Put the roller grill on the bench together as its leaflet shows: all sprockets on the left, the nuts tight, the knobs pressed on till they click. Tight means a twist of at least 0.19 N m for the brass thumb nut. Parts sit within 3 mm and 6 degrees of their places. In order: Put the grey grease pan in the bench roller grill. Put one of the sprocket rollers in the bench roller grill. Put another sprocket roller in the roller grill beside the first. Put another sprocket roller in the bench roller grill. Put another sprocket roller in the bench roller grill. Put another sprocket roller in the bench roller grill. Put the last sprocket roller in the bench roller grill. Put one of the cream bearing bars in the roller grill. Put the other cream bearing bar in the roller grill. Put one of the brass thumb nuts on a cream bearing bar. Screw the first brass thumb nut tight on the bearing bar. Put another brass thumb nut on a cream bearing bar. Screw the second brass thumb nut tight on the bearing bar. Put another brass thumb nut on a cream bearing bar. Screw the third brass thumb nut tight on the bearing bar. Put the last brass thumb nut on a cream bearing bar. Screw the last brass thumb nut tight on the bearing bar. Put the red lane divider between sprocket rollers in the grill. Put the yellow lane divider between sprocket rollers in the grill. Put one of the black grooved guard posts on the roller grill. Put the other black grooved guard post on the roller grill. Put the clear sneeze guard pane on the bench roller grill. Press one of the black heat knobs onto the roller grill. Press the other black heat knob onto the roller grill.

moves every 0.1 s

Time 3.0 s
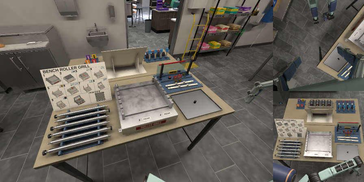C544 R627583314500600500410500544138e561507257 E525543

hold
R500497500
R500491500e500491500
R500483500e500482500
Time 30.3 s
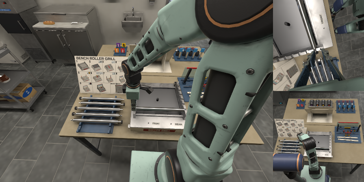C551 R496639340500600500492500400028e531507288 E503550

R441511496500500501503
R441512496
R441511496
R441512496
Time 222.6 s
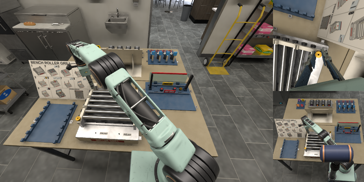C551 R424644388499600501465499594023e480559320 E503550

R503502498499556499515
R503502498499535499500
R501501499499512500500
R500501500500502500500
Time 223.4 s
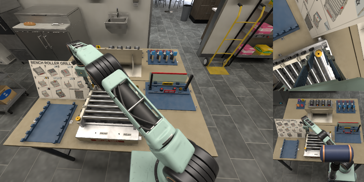C551 R425644387500600500518500598038e478559318 E503550

R500501500500450500500
R500501501500441500500
R500501500500439500500
R499501499500439501500
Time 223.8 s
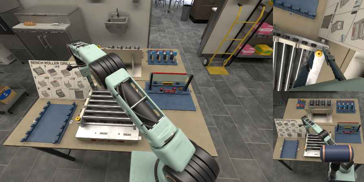C551 R425644387500600500442500581038e480559320 E503550

R498500499500439501500
R499500499500440500500
R500500500500441500500
R500500500500440500500
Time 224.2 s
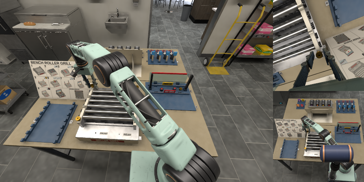C551 R425645387500600500400500505038e483559323 E503550

R500499501500440500500
R500499500500441500500
R500500500500440501500
R500500500500440501500
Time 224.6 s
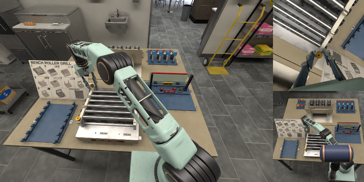C551 R425644387500600500426500433038e485559325 E503550

R500500500500440500500
R500500500501440500500
R499500500501440500500
R500499500500439500500
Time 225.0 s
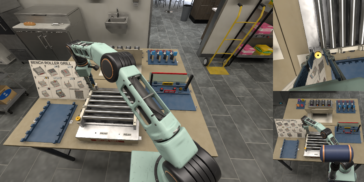C551 R425644387500600501518501402038e487559327 E503550

R500500500500440500500
R500500500500441500500
R500500500500439500500
R499500500500441500500
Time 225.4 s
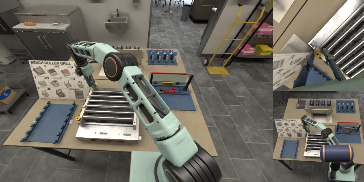C551 R425644387500600500588500453038e489561329 E503550

R500500500500440501500
R500500500500440501500
R500500500501445500500
R500500500501465500500
